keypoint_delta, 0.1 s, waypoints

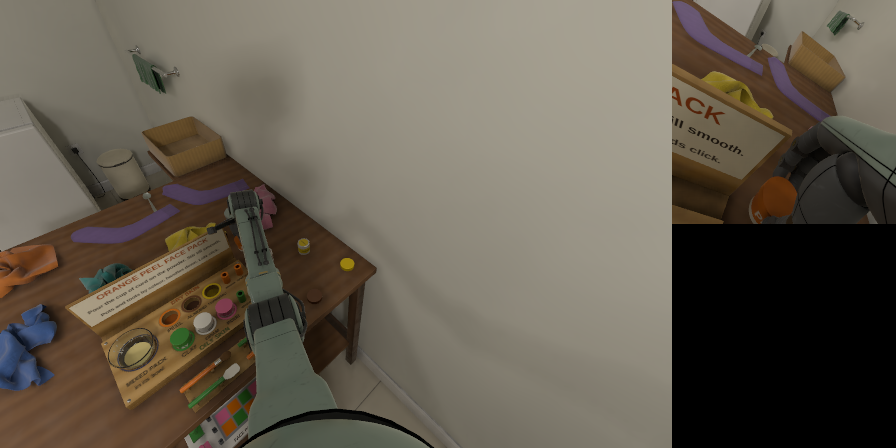R -318 724 682, 0 100 1, -51 -1 86, 39, tips 20 25 149, 31 84 150, 8 83 150, -13 51 67. Base. Head 0 44. Camera 814, 0 70 72, 100 0 0

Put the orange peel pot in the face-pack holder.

R516484450482503533499494511t502528493i498485497m500487495r500500500 B500500500 E503502
